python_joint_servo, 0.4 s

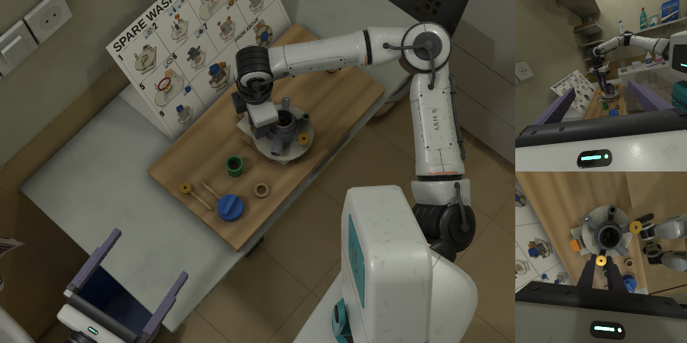R joints 124 47 -121 96 -68 83 165, 476 -270 139, 0 0 -100, -83 55 0, 24. L joints 39 38 -5 109 -60 76 -42, 432 108 328, 7 -100 -7, -99 -6 -9, 128. Torso joints 343. Camera 90 216 1493, 22 -28 -93, -81 -58 -2
right.servo_j([2.172, 0.817, -2.117, 1.682, -1.182, 1.452, 2.886])
right.gripper.move(0.024)
left.servo_j([0.676, 0.665, -0.079, 1.904, -1.049, 1.320, -0.741])
left.gripper.move(0.128)
torso.move(0.343)

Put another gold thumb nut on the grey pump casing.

right.servo_j([2.166, 0.820, -2.109, 1.682, -1.186, 1.456, 2.835])
right.gripper.move(0.035)
